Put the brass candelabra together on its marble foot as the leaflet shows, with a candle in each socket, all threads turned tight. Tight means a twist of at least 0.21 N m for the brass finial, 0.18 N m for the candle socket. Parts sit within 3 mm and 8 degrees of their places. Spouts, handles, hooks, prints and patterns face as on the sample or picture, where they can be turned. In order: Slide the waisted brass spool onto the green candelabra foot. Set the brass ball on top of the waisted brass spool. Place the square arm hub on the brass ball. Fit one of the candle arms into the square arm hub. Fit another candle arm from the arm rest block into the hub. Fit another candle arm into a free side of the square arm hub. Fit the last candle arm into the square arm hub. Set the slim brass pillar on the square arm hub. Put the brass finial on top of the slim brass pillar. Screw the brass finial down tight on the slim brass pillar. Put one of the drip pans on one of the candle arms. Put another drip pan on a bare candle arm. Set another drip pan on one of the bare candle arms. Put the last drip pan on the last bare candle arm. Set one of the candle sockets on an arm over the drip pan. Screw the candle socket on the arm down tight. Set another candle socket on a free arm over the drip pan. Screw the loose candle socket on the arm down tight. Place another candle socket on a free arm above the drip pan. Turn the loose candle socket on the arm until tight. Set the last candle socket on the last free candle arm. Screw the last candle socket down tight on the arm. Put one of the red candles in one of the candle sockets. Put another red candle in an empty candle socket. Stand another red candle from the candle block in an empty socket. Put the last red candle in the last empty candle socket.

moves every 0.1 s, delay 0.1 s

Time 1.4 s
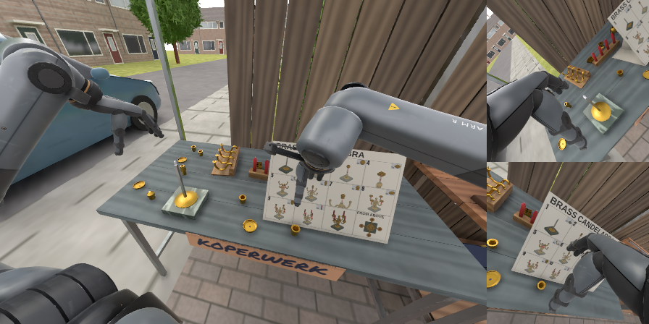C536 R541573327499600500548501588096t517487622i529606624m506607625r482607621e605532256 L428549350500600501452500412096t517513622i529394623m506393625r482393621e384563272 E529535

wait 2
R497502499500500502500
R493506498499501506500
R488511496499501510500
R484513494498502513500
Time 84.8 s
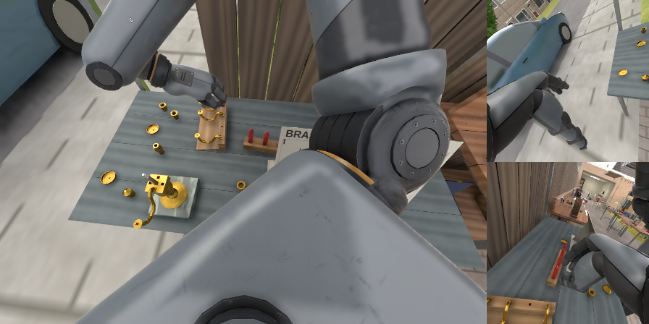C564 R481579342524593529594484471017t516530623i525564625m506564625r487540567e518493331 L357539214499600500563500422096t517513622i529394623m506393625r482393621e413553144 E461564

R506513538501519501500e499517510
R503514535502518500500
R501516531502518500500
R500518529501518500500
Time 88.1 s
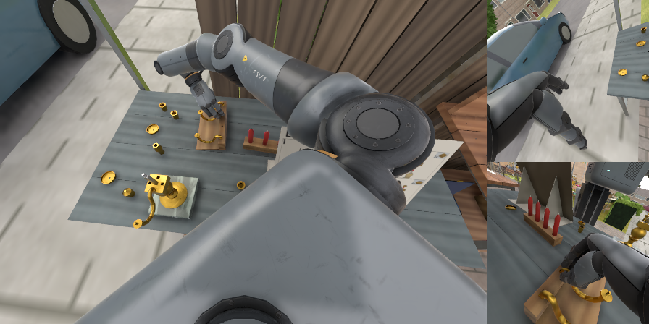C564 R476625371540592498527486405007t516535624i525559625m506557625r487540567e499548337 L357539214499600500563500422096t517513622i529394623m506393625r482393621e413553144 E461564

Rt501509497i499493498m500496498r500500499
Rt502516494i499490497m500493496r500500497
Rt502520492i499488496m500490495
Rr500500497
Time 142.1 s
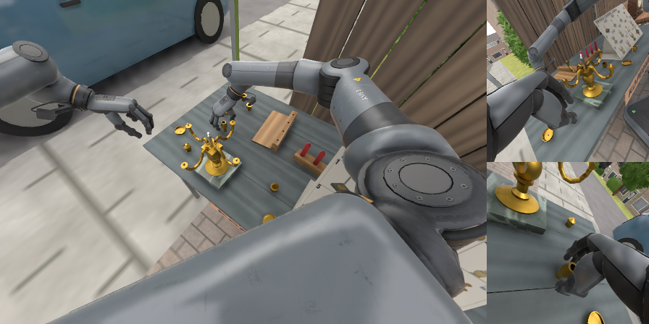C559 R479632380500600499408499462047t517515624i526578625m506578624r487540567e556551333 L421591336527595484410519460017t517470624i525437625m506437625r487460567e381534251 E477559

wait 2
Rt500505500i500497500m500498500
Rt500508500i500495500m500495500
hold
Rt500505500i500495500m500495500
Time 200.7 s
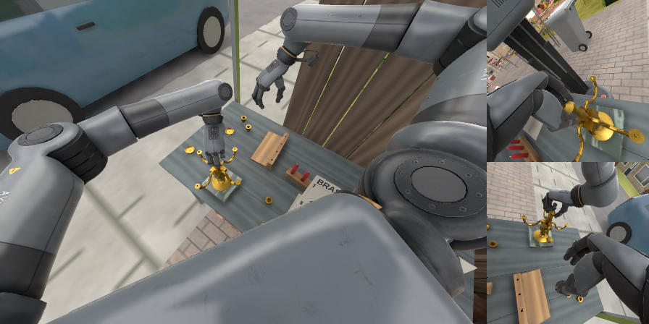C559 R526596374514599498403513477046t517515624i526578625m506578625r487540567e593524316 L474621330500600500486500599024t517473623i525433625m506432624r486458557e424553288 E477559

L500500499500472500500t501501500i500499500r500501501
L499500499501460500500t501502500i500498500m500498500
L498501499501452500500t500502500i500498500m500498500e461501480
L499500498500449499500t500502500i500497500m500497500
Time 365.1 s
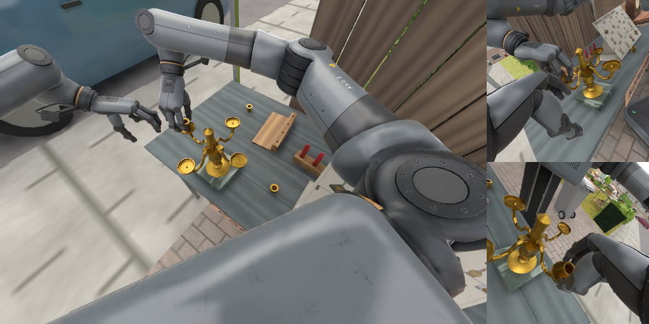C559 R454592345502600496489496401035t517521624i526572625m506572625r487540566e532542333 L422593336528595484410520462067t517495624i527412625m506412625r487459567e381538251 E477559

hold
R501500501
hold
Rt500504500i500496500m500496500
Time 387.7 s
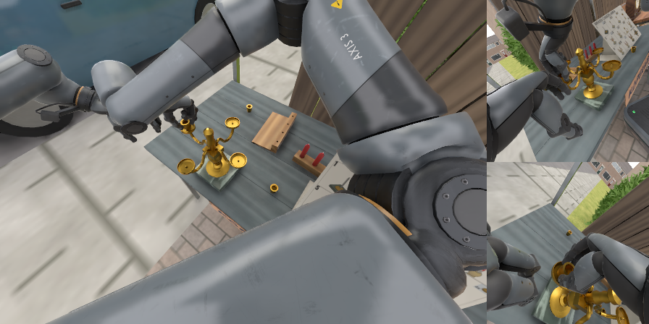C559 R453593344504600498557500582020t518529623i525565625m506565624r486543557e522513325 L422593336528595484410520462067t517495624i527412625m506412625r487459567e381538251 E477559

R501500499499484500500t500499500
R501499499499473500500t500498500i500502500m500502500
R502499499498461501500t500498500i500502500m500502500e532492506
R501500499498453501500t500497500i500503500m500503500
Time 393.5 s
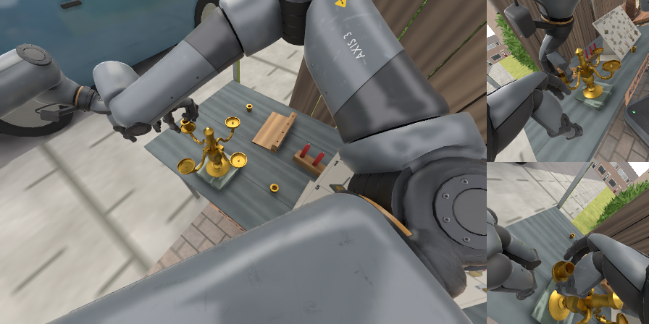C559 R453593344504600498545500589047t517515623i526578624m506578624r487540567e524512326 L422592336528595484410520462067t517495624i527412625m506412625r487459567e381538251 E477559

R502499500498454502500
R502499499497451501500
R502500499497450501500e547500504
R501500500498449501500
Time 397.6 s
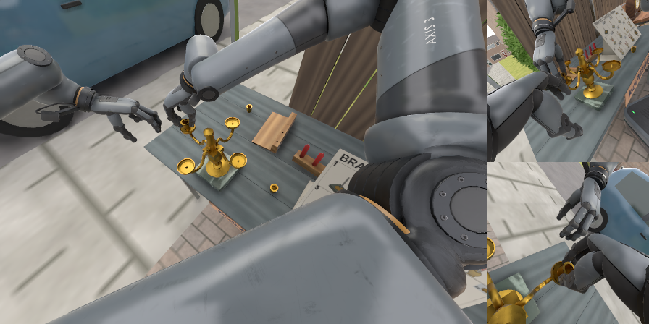C559 R454593345503600498402504518019t517530623i525565624m506565624r487541559e559510328 L422593336528595484410520462067t517495624i527412625m506412625r487459567e381539251 E477559

R500500500501527499500r500501499
R500500500500532499500
R499500500500531500500t506524492i499489497m500488495r500501499
R499501500500527500500t508527490i499488496m500486494r500501499e490500501
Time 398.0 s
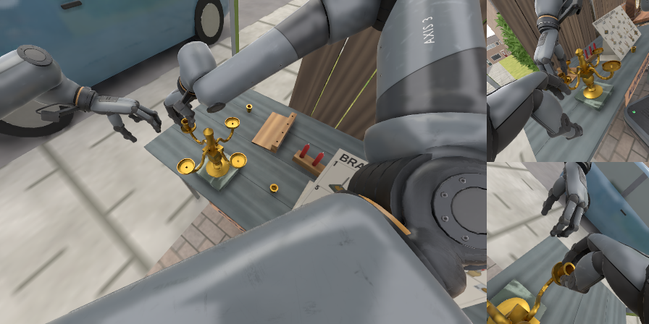C559 R454593345504600498414504551019t513530623i525564624m506565625r487542557e558509328 L422593336528595484410520462067t517495624i527412625m506412625r487459567e381539251 E477559

R500501500500518500500t510531488i499487496m500485494
R500501499500508500500
hold
Rt511531487m500485493
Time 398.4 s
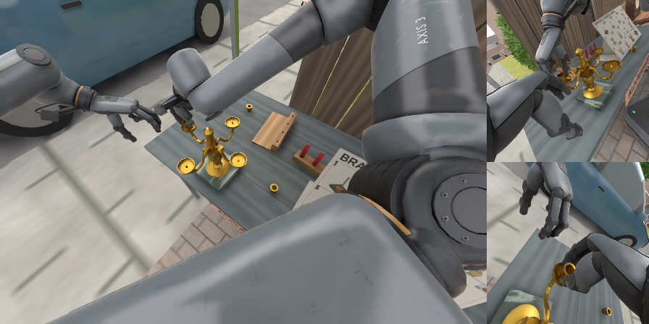C559 R454592345503600497430504572018t512530623i525563624m506565624r486543556e555509328 L422592336528595484410520462067t517495624i527412625m506412625r487459567e381538251 E477559

R500501500500501500500
R500501499500511499500
R500501499500522499500t512531488
R499501499500520499500
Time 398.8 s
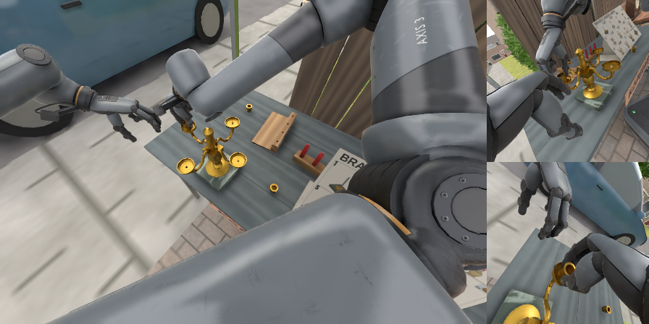C559 R454592345503600497434504575018t512530623i525563624m506566624r486543556e554509328 L422592336528595484410520462067t517495624i527412625m506412625r487459567e381538251 E477559

Rt513530487i499487495
R500501499500503500500
hold
hold
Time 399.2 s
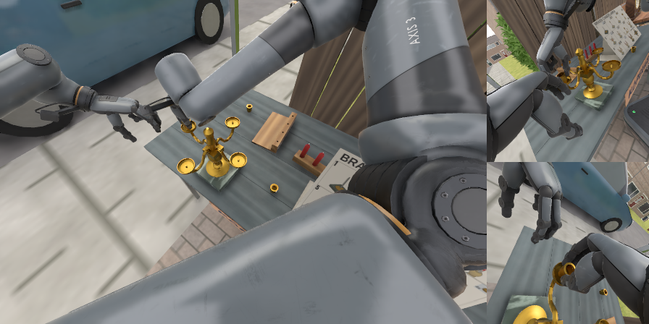C559 R454592344503600497448504585018t513530623i525563624m506566624r486543556e551509329 L422592336528595484410520462067t517495624i527412625m506412625r487459567e381538251 E477559

Rt513530488
hold
hold
hold
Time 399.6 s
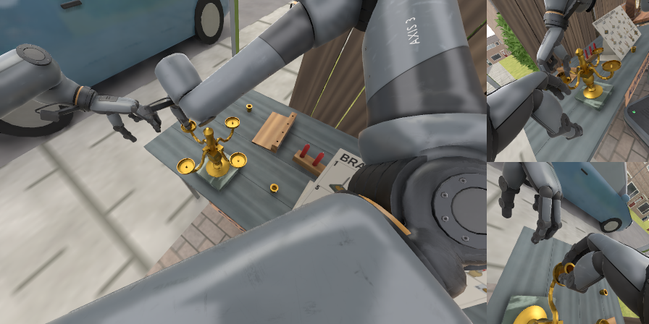C559 R454592344503600497448504585017t519531623i525563624m506566624r486543556e551509329 L422592336528595484410520462067t517495624i527412625m506412625r487459567e381538251 E477559

hold
Rt503527488m500483493
Rt499524489
R501501499500509499500
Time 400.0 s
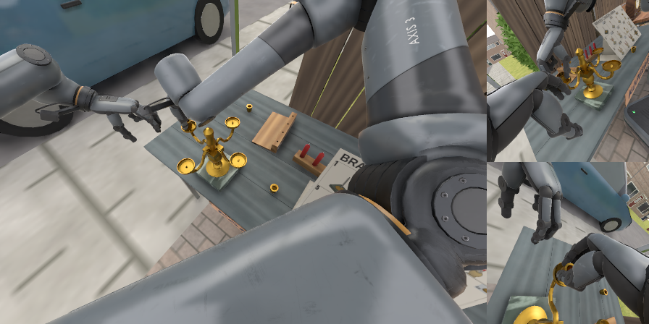C559 R454592344503600497448504586013t524534622i525562623m506566624r486543556e551509329 L422592336528595484410520462067t517495624i527412625m506412625r487459567e381538251 E477559

R501501500500521499500e481496499
R500501499500520499500
R501501498500510500500t500524490i499490497m500482493
R502501498500503500500t500524490m500479492
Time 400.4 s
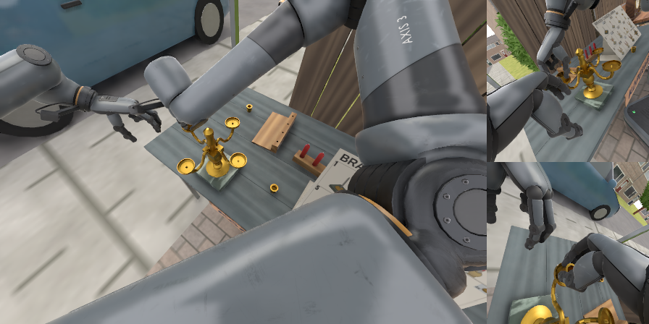C559 R453592345503600497467504594011t522535622i525559622m506567624r486543556e546508328 L422593336528595484410520462067t517495624i527412625m506412625r487459567e381538251 E477559

hold
Rt498522491
hold
hold
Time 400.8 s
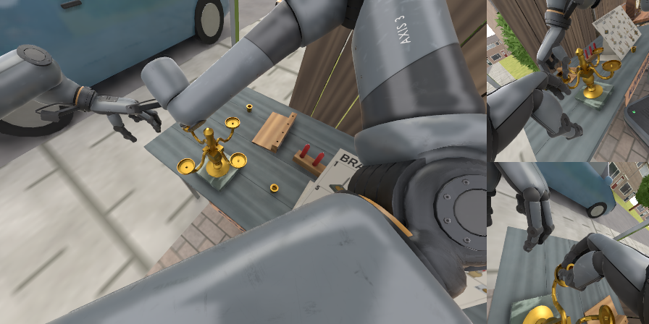C559 R453592345503600498469503595009t523537622i525558623m506567624r486543556e545508328 L422593336528595484410520462067t517495624i527412625m506412625r487459567e381538251 E477559

hold
Rt498520491m500481492
Rt498510496i500497499m500489496
Rt500499500i500501500m500499500
Rm500501500
R502502499t500499500i500501500m500501500
Rt500498500i500501500m500501500
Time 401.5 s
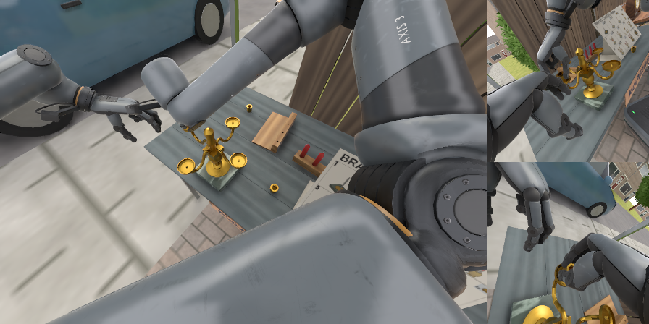C559 R454592345503600498469503595012t522536622i525559623m506570625r486543556e545508328 L422593336528595484410520462067t517495624i527412625m506412625r487459567e381538251 E477559

Rt500496500i500503500m500502500
Rt497485501i501512501m500508499r500498504
Rt496482501i502520501m500513499r500497506
Rt496485501i502520501m500510499r500498507
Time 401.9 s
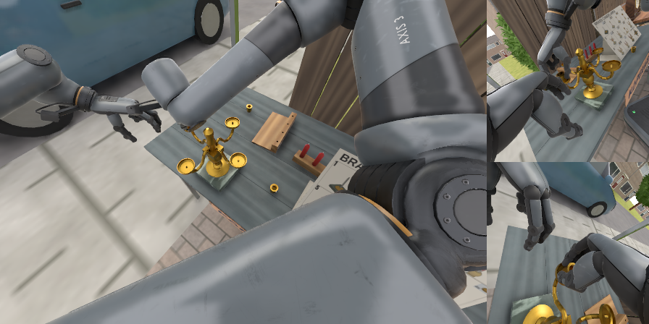C559 R454593344503600497469504595022t522531622i525564623m506574625r487542557e545508328 L422593336528595484410520462067t517495624i527412625m506412625r487459567e381538251 E477559

Rt497492501i501508501m500502500r500499506
Ri500500501m500496500r500500504
Rr500500503
Ri500498500
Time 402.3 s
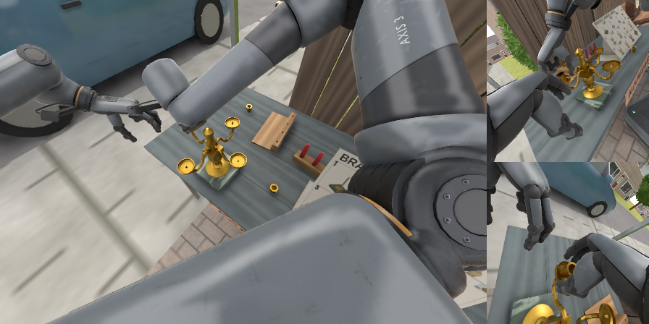C559 R454593344503600497469504595049t518516624i527580625m506581624r487540565e545508328 L422593336528595484410520462067t517495624i527412625m506412625r487459567e381538251 E477559

hold
hold
R501499500500489500500t499500500
R502499501500477501500
R505499503500472502500
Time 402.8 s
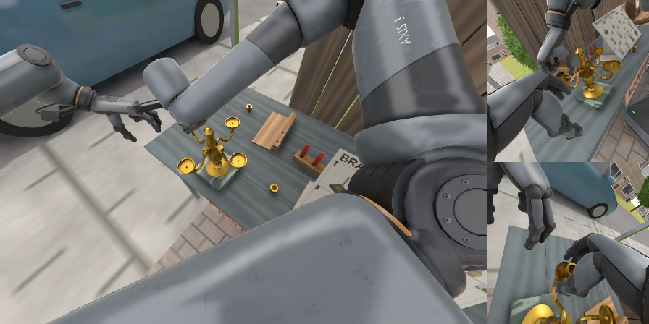C559 R454593344503600497463504593047t517515624i526578625m506579624r487540567e547509329 L422593336528595484410520462067t517495624i527412625m506412625r487459567e381538251 E477559

R506499504500474503500e527501498
R504499503500484502500e517499498
hold
R500500499500499500500
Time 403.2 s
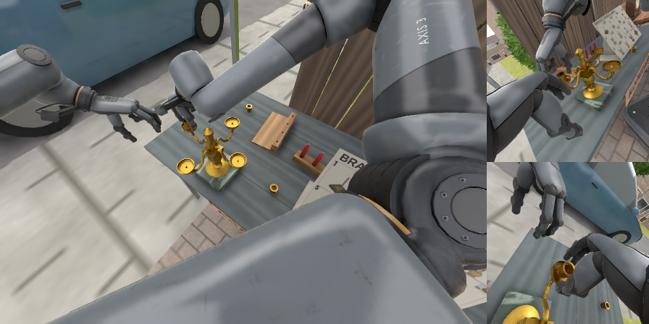C559 R455592346501600498434502575047t517515624i526578625m506579624r487540567e556509328 L422592336528595484410520462067t517495624i527412625m506412625r487459567e380538251 E477559

hold
Rt500503500i500497500m500498500
Rt500505500i500495500m500496500
Ri500495500m500496500
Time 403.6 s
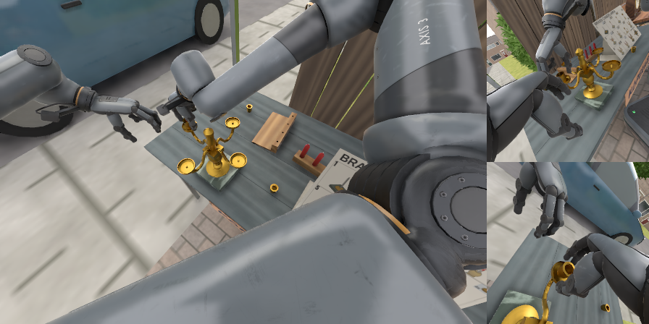C559 R455592346501600498433502574046t517516624i526578625m506578624r487540567e557510328 L422593336528595484410520462067t517495624i527412625m506412625r487459567e381538251 E477559

Rt500505500i499495500m500496501
Rt500504500i499494500m500496501
Rt500504500i499494500m500495500
Rt500504500i499494500m500494500
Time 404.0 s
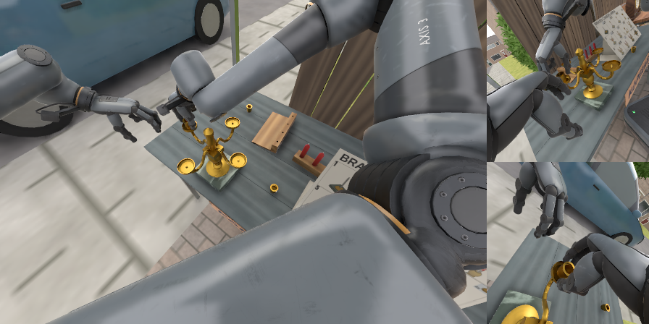C559 R456592346501600498433502574034t517522624i526571625m506573625r487540567e557510328 L422593336528595484410520462067t517495624i527412625m506412625r487459567e381538251 E477559

Rt500504500i499494500m500494500
Rt500505500i500499500m500495500
Rt500505500m500494500
Rt500505500m500494500
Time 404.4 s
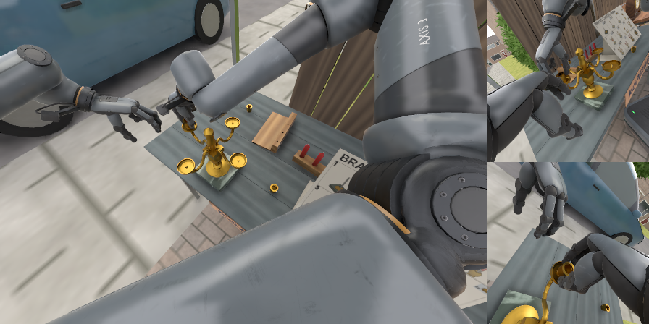C559 R455592346501600498433502574024t517526624i525567625m506566625r487540567e557510328 L422593336528595484410520462067t517495624i527412625m506412625r487459567e381538251 E477559

Rt501506498i499493498m500497498
Rt502517495i499487497m500492496r500500498
Rt502522492i499485496m500489494r500500497
hold
Rt502523492i499486495m500489495r500500497
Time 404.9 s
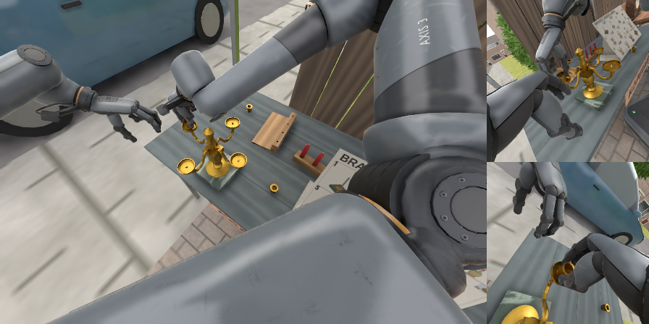C559 R455592346501600498433502574019t517529623i525565625m506564624r487540565e557510328 L422593336528595484410520462067t517495624i527412625m506412625r487459567e381538251 E477559

Ri499485495r500500497
Rt503523492m500488495r500500497
Rt503525491i499484495m500487495r500500497
Rt503528489i499483494m500486494r500500497
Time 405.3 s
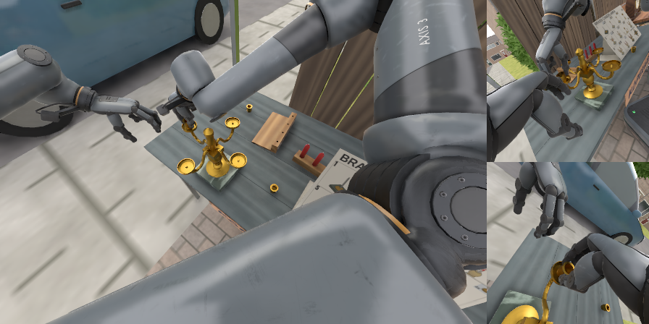C559 R455592346501600498433502575019t517529623i525565625m506564624r487540561e557510328 L422593336528595484410520462067t517495624i527412625m506412625r487459567e381538251 E477559

Rt503529488i499482494
R500499499500507500500t504530488m500486494r500501498
R500499499500520500500i498481494m500485494
R499500499500529500500r500501499
